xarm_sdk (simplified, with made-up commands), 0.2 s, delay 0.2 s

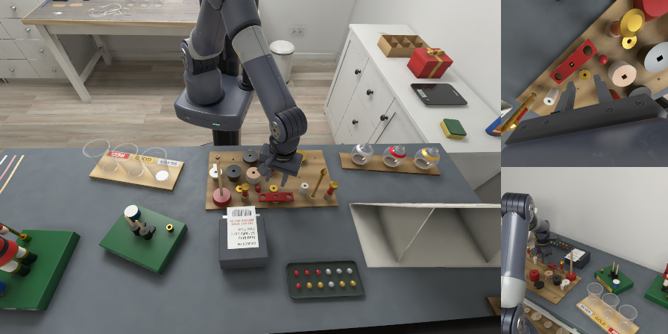R 415 367 65, 0 -1 -100, -10 -99 1, 37. Base. Camera 839 378 667, -59 -13 -79, -25 97 3
arm.set_servo_cartesian([414.8, 366.6, 65.2, 179.5, -0.2, -5.7])
arm.set_gripper_position(290)
base.move(0.0, 0.0, 0.0)

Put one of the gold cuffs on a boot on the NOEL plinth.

arm.set_servo_cartesian([415.4, 366.5, 57.8, 179.6, -0.2, -5.8])
